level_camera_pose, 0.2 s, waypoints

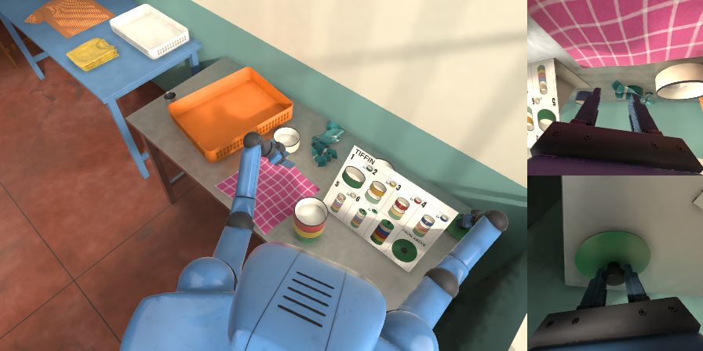R 786 1260 660, 9 90 43, -98 0 22, 32. L 96 1171 914, 63 75 20, -31 0 95, 49. Base. Camera 1298, 0 81 58, 100 1 0
R697815415509590543402500522032 L524793479563575520469500595049 B500500500

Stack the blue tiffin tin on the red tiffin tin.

R698808413509590542402500521000
